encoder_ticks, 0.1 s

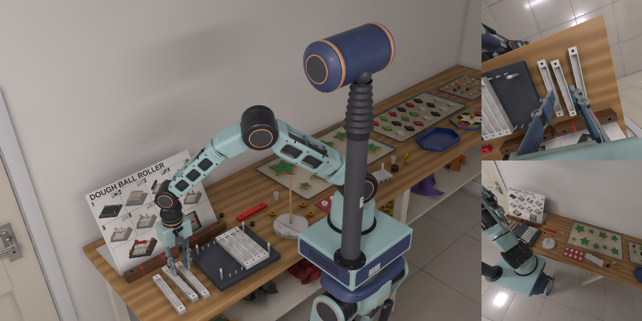R joints -67 45 -17 91 16 46 48, 343 448 94, 0 0 -100, 7 100 0, 37. Torso joints 448. Base. Camera -760 989 1210, 69 -51 -52, -62 -78 -6
1290,2564,1860,3083,2234,2572,2589,37,448,0,0,2048

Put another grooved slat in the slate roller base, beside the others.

1278,2627,1866,2985,2238,2598,2625,37,448,0,0,2048
